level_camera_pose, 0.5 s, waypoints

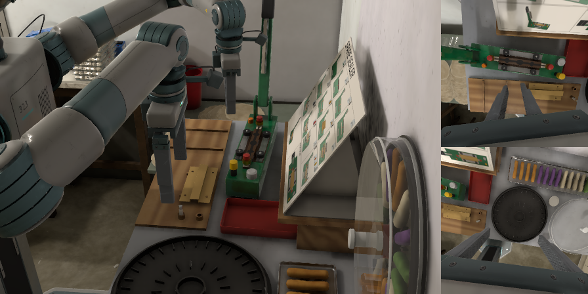R -105 579 830, 0 100 1, -10 0 -99, 128. L 7 690 1311, 0 100 1, 6 1 -100, 33. Base. Camera 870, -2 53 85, 100 3 0
R474645458500600501490500401128 L502673578500600501506501400033 B500500500

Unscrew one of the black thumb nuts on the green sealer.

R474645458500600500490500401128 L510688561500600501524501403033
